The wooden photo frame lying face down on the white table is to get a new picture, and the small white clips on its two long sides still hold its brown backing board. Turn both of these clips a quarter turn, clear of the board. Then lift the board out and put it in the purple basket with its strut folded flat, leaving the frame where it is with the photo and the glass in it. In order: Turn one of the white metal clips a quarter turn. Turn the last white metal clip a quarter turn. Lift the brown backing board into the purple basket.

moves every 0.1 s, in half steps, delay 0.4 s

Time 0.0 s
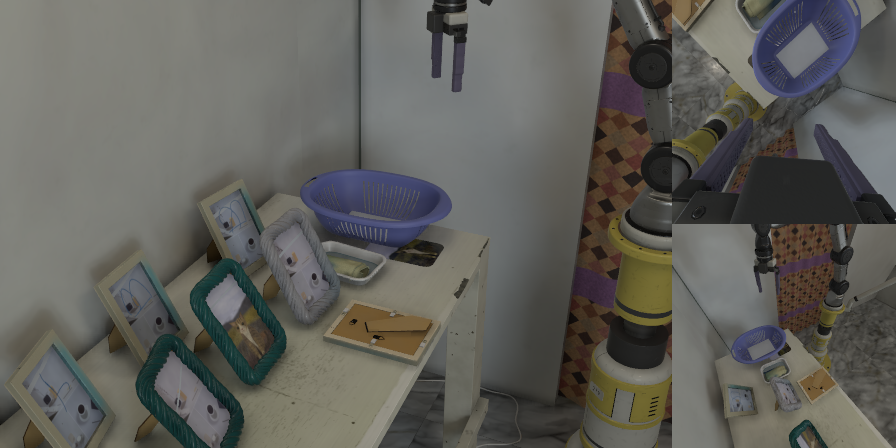C529 R552641645500600500467500594080e614575606

hold
R497504493500502500500
R493512479500504500500
R485524459500508500500
R478536438500510500500
R472546423500514500500
R469550415500516500500
R470552413498516501500
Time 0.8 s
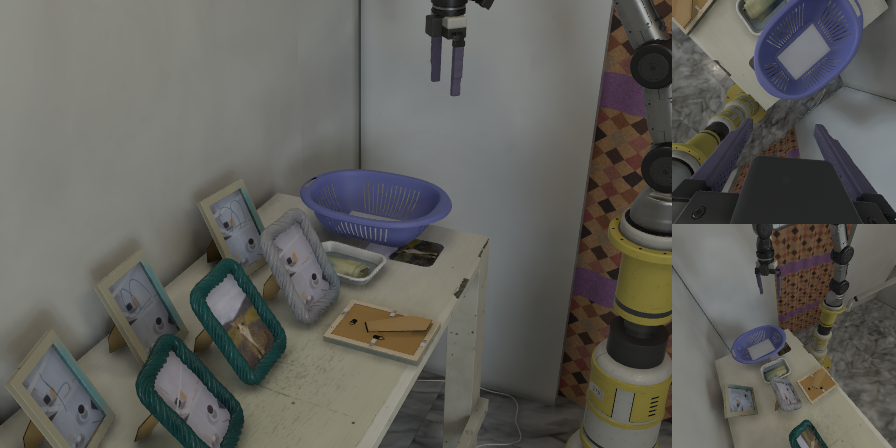C529 R551643642500600500469500595080e614575605

R469552411498516501500
R469554411500516500500
R468554414500516500500
R469554415498516501500
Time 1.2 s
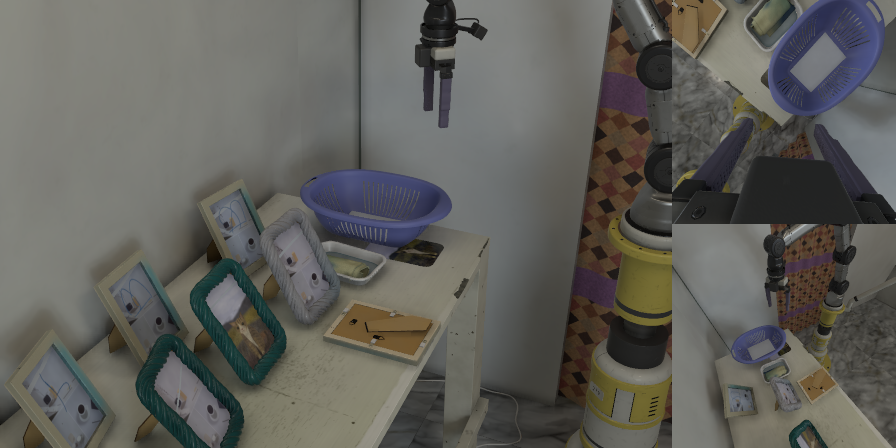C529 R545654624500600501479500598080e612575600

R470556413498516501500
R470556413498516501500
R469554415498516501500
R469556415500516500500
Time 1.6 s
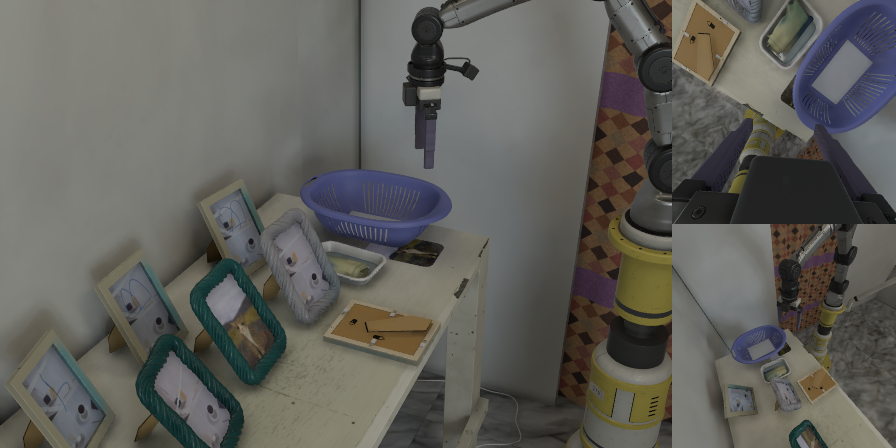C529 R538666605500600501492499600080e606577594

R469558415501516502500
R470560417499516503500
R470562419498516501500
R473564420498516501500
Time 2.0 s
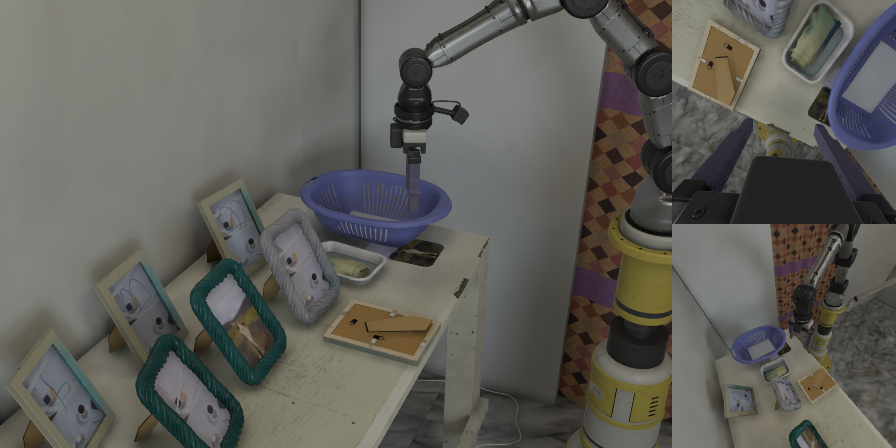C529 R531678586501600500504500600080e597583587

R472566423498516501500
R475566430500510500500
R479566439
R484556457
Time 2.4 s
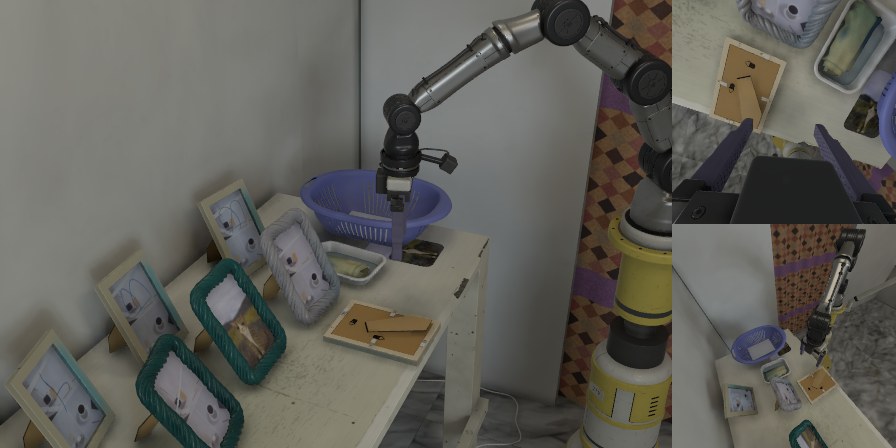C529 R524692567500600500517500599080e587591578

R492542475498500501500
R495528489
R498516496
R500508500
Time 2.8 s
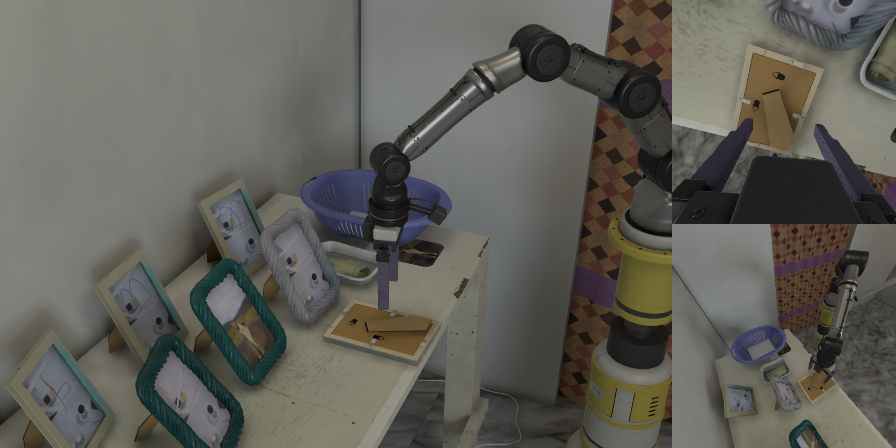C529 R519707553501600501523499597080e578602568

hold
hold
R500502500
R504508498502500499500
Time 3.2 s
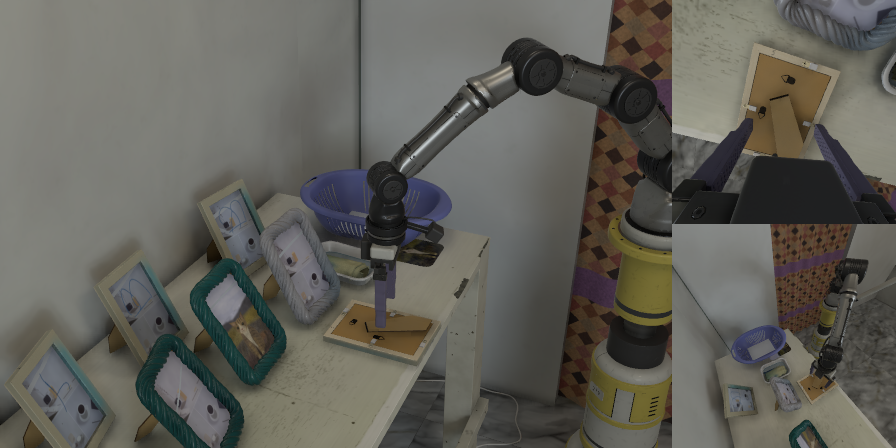C529 R518712550500600500523500597080e575607566

R506516500504500500500
R508522499506500500500
R506528500
R502522499502500499500
R500514500502500499500
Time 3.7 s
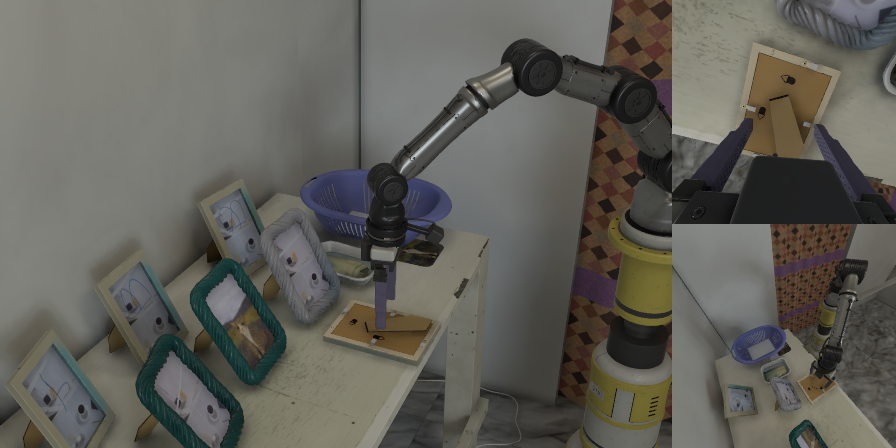C529 R518713550500600500523499597080e575608566

R491506504
R482502510
R480500509
R484502504498500501500
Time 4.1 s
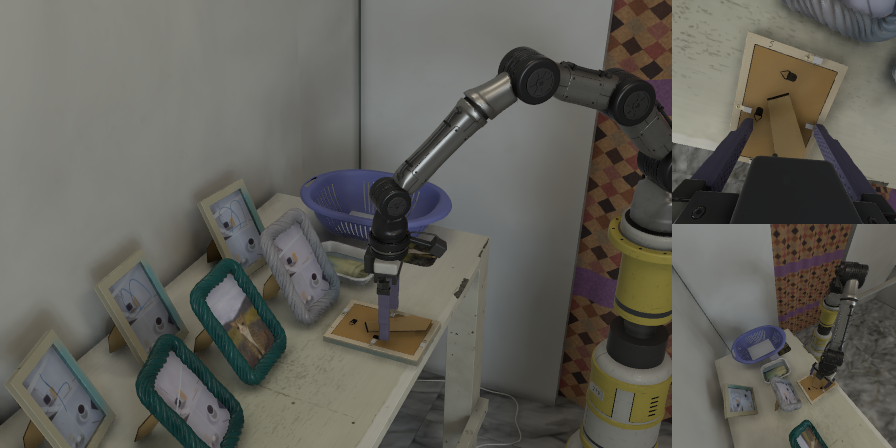C529 R520718550501600504523496597080e574610564

R485502500
R483502496496500502500
R487502495496500502500
R489500494496500502500
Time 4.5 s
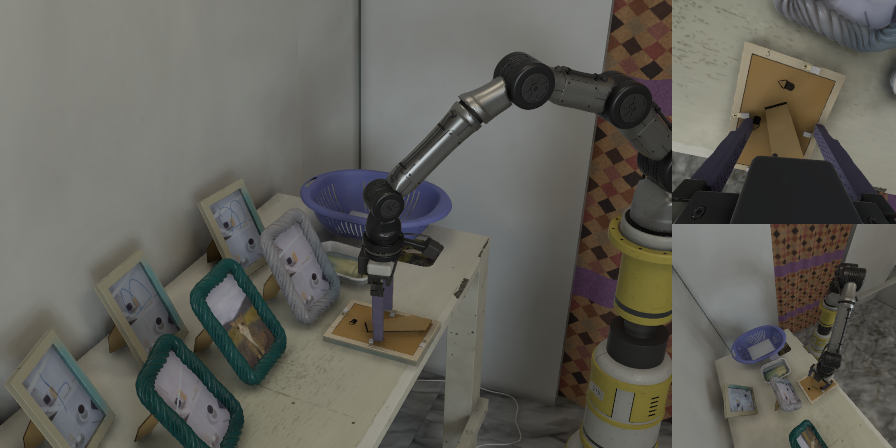C529 R517719552501600504523496597080e572613565

R493498494492500501500
R500496496490500502500
R506498489493500503500
R512500482
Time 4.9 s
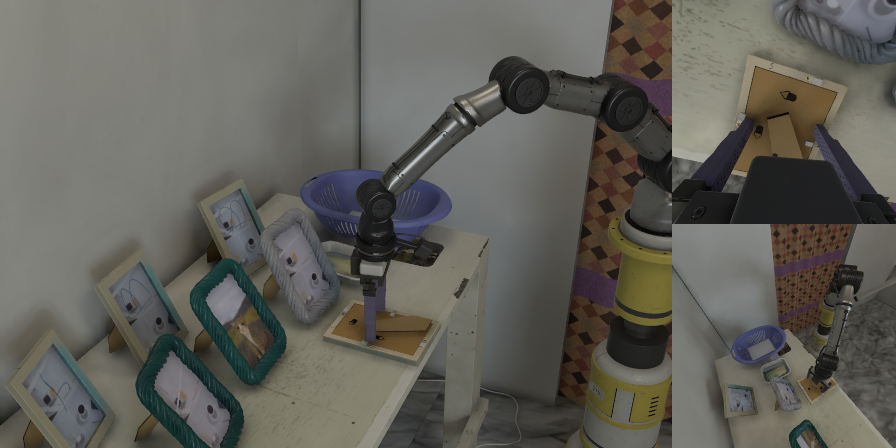C529 R514720551500600502523498597080e570615565

R516500482
R521500487
R519500494502500499500
R519502499
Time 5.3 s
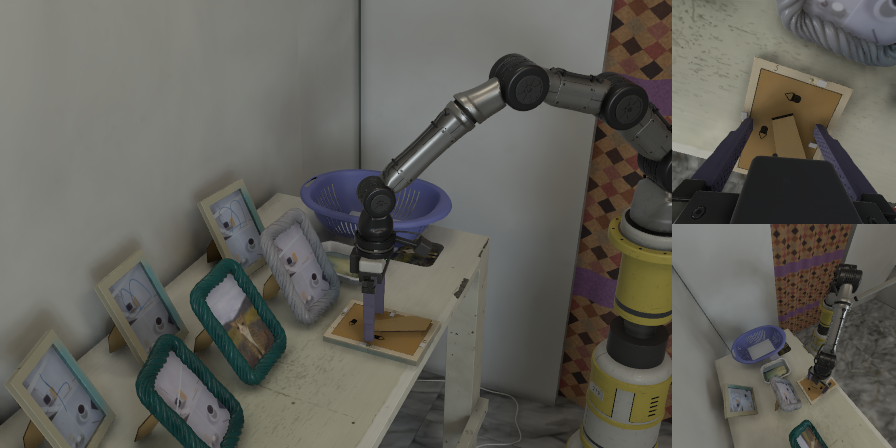C529 R513719549499600496523504597080e571613566

R518502501502500499500
R515502505504500498500
R513502505504500498500
R511500506504500498500
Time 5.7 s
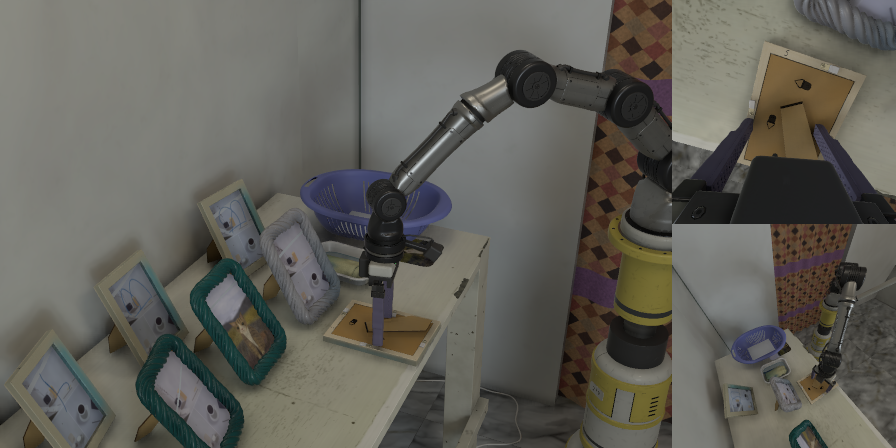C529 R517719546499600496523504597080e573611565

R508494503
R503488501502498499500
R498484505502484499500
R491484510500470500500
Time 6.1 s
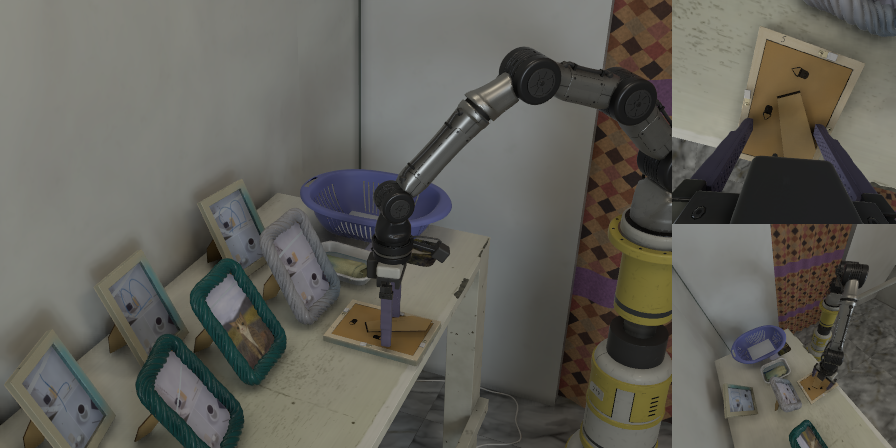C529 R521719547499600498523502597080e574610564

R490490513500464500500
R490496513500466500500
R492500508500480500500
hold
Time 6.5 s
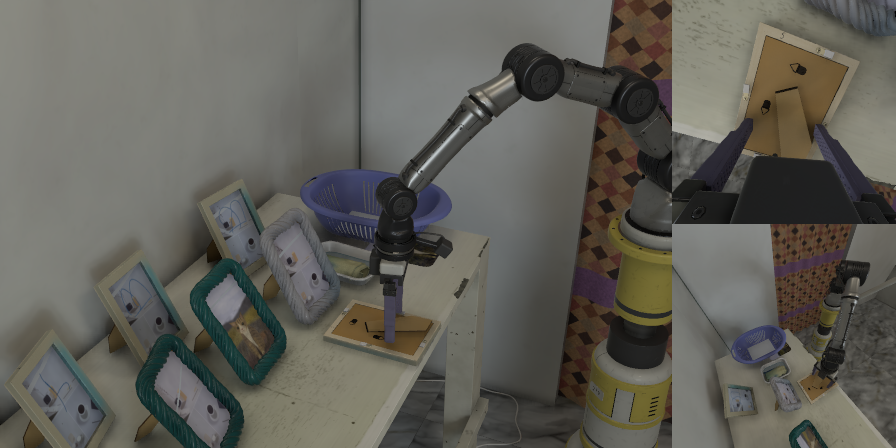C529 R521717548500600500517500598080e575608564

R500500500
R502500499500500500500
R502502499500500500482
R500510500
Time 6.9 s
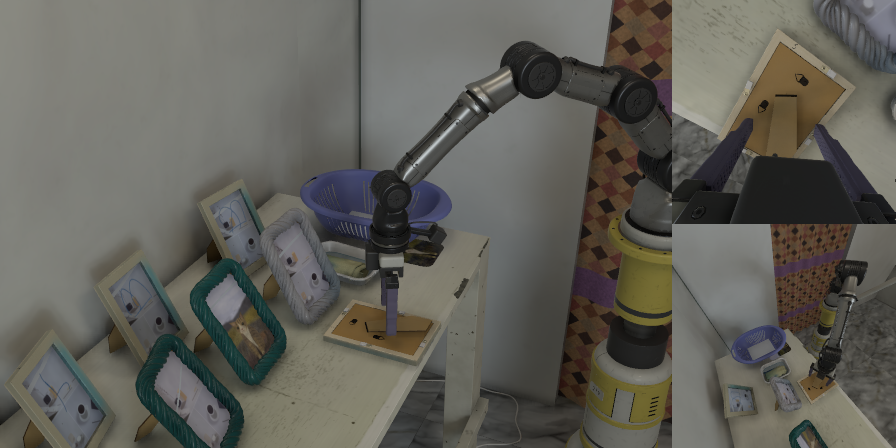C529 R519716550500600500495500600080e575608566

R500518500500500500470
R500518500
R500512500
R500506500
hold
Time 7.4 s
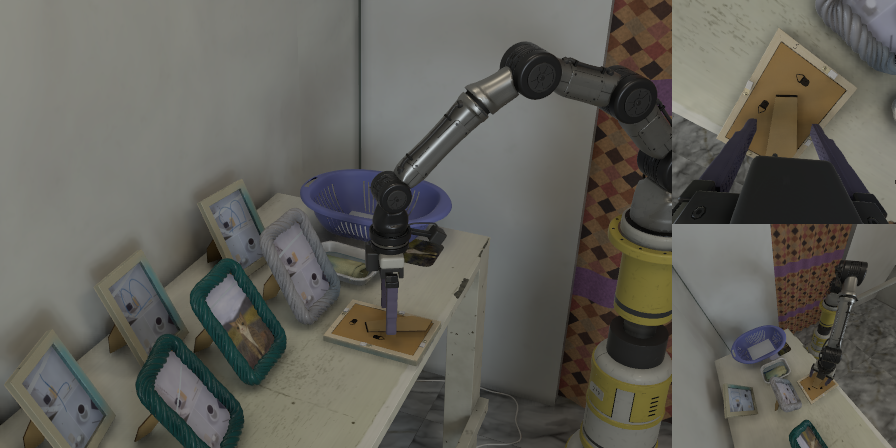C529 R519717550500600500495500600063e574609566

R500502500500500500496
hold
R500500500500500500460
R500500500500500500460
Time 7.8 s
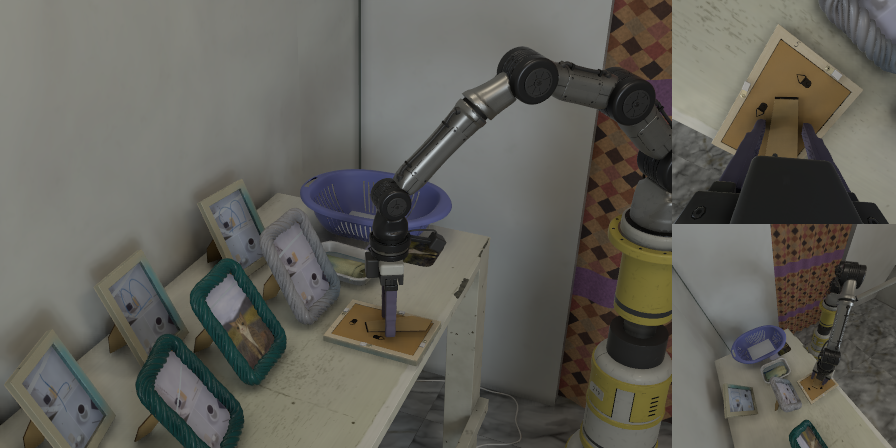C529 R519720550500600500495500600048e574611565

R500500500500500500490
R500500500500500500490
R500500500500500500490
hold
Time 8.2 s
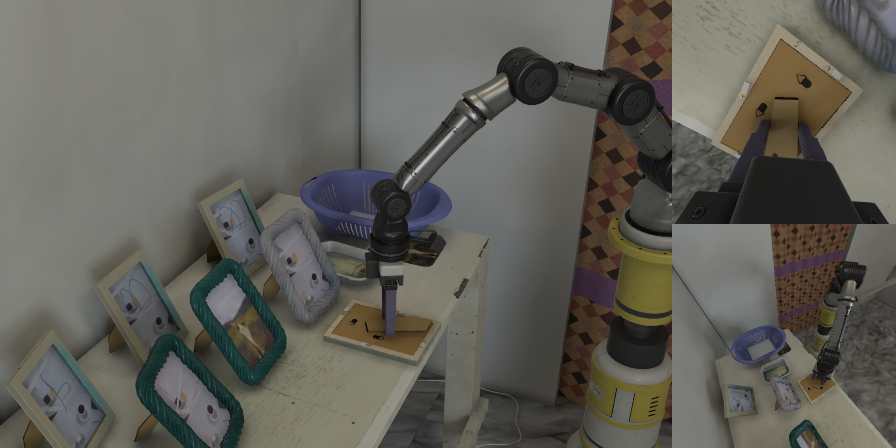C529 R519720550500600500495500600037e573611565

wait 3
R500494500
R500486500
R500472500
R500460500
R500456500
R500460500
R499474498
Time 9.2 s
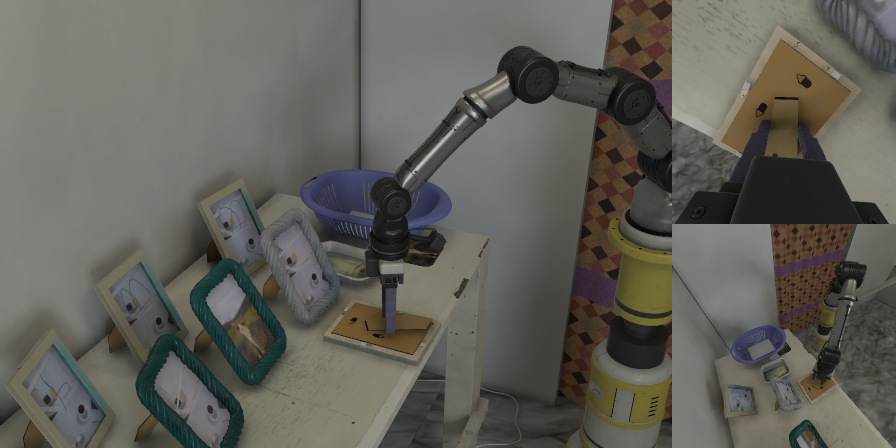C529 R519719550500600500495500600037e574610566

R500492500
hold
hold
R504490505
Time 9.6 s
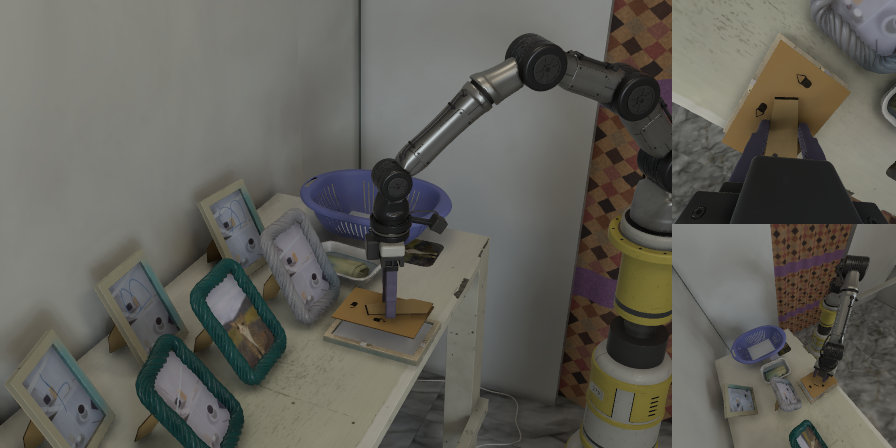C529 R519710550500600500495500600037e577605566

R510476513
R523464534
R536460554
R543456571
R544458584
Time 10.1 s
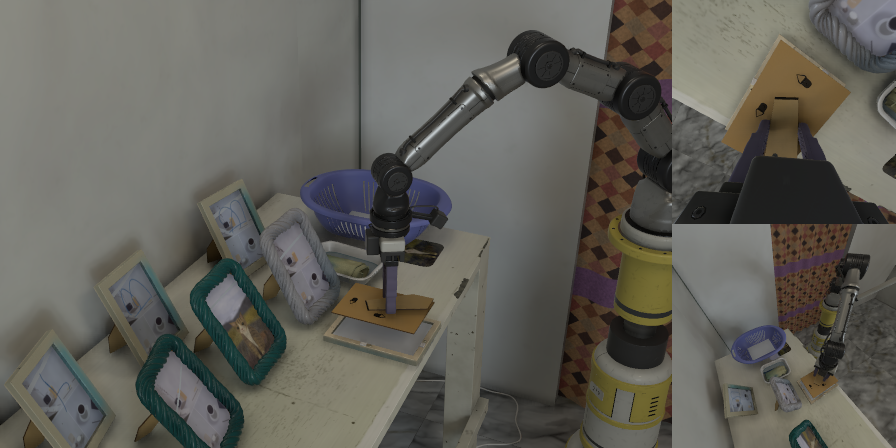C529 R520708551500600500495500600037e578604567

R539462592
R534464596
R527468599
R518472601
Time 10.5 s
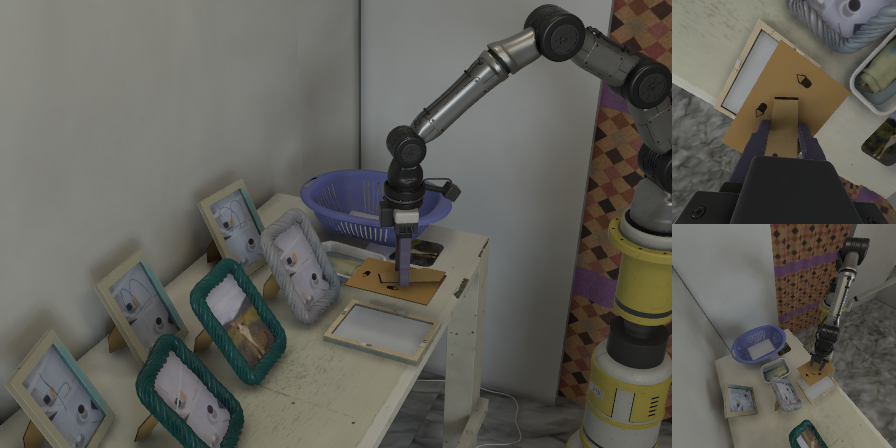C529 R527699562499600500495500600037e585594574

R511476604501502502500
R503482605
R495486606
R488492605
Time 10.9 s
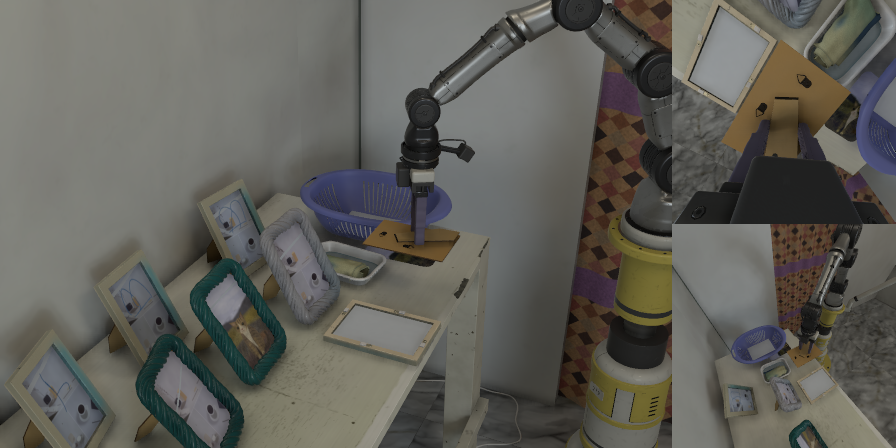C529 R535691583499600499495501600037e594586585

R479504604
R471514601
R464528595
R461542588
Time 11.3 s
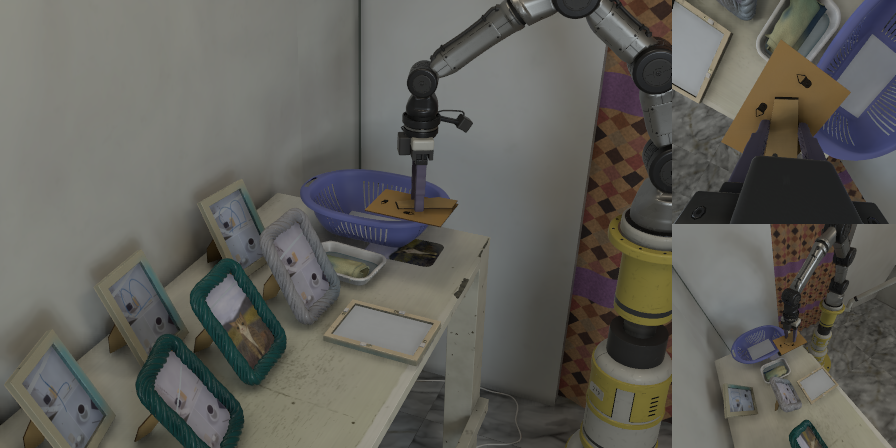C529 R536687607499600499495501600037e597585595

R459560578
R462574564
R469586545
R476588530
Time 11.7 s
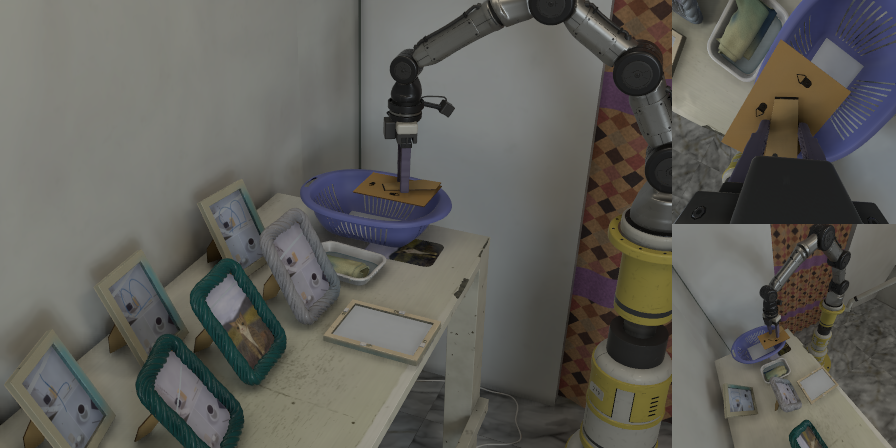C529 R530690629499600499495501600037e590592607

R485576515
R492558508501500502500
R496538502
R498524501
